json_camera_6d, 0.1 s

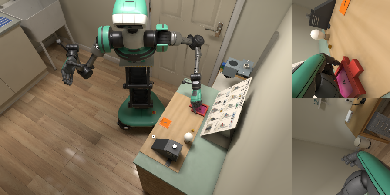R -406 -131 1043, 63 50 -60, -63 78 0, 96, tips 15 -12 123, 21 106 124, 4 106 125, -13 107 122, -28 104 102. L 382 65 1398, 48 70 53, 49 -72 50, 71, tips 15 12 123, 15 -104 124, 6 -44 74, -10 -40 66, -21 -39 59. Base. Camera 2064, -4 -59 -81
{"right": {"position": [-0.406, -0.131, 1.043], "rotation": [-0.463, -0.379, -0.801, -0.628, 0.778, -0.004], "gripper": 0.096, "thumb": [0.015, -0.012, 0.123], "index": [0.021, 0.106, 0.124], "middle": [0.004, 0.106, 0.125], "ring": [-0.013, 0.107, 0.122], "little": [-0.028, 0.104, 0.102]}, "left": {"position": [0.382, 0.065, 1.398], "rotation": [-0.729, -0.024, 0.684, 0.490, -0.717, 0.496], "gripper": 0.071, "thumb": [0.015, 0.012, 0.123], "index": [0.015, -0.104, 0.124], "middle": [0.006, -0.044, 0.074], "ring": [-0.010, -0.040, 0.066], "little": [-0.021, -0.039, 0.059]}, "base": [0.000, 0.000, 0.000]}

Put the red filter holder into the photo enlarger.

{"right": {"position": [-0.406, -0.131, 1.043], "rotation": [-0.464, -0.379, -0.801, -0.628, 0.778, -0.004], "gripper": 0.096, "thumb": [0.015, -0.012, 0.123], "index": [0.021, 0.106, 0.124], "middle": [0.004, 0.106, 0.125], "ring": [-0.013, 0.107, 0.122], "little": [-0.028, 0.104, 0.102]}, "left": {"position": [0.382, 0.072, 1.408], "rotation": [-0.729, -0.024, 0.684, 0.490, -0.716, 0.497], "gripper": 0.071, "thumb": [0.016, 0.012, 0.123], "index": [0.015, -0.106, 0.124], "middle": [0.006, -0.044, 0.074], "ring": [-0.010, -0.041, 0.066], "little": [-0.021, -0.039, 0.059]}, "base": [0.000, 0.000, 0.000]}
